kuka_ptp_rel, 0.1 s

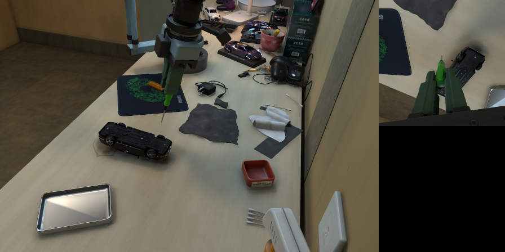R joints 27 25 108 -11 94 68, 363 -234 151, -15 -15 -98, 99 -11 -13, 15. Camera 901 -485 484, -70 40 -60, 47 88 4

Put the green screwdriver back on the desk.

PTP_REL {A1 0.01, A2 -0.26, A3 1.61, A4 0.00, A5 0.04, A6 9.51}
GRIP(11.5)
